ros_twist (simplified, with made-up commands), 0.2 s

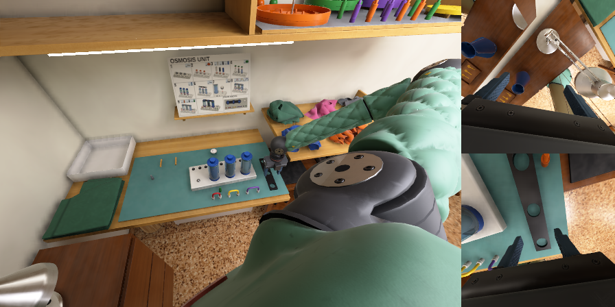R 385 -615 76, 0 0 -100, -56 -83 0, 64. L 470 494 514, 0 0 -100, 0 -100 0, 110. Base. Head -43 46. Camera 115 -55 839, 50 -47 -72, -68 -73 0

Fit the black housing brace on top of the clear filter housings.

right_twist: {linear: {x: 0.005, y: 0.001, z: -0.124}, angular: {x: -0.06, y: 0.00, z: 0.00}}
right_gripper: {position: 0.064}
left_twist: {linear: {x: 0.000, y: 0.000, z: 0.000}, angular: {x: 0.00, y: 0.00, z: 0.00}}
left_gripper: {position: 0.110}
cmd_vel: {linear: {x: 0.000, y: 0.000}, angular: {z: 0.00}}
head: {pan: 0.00, tilt: 0.00}
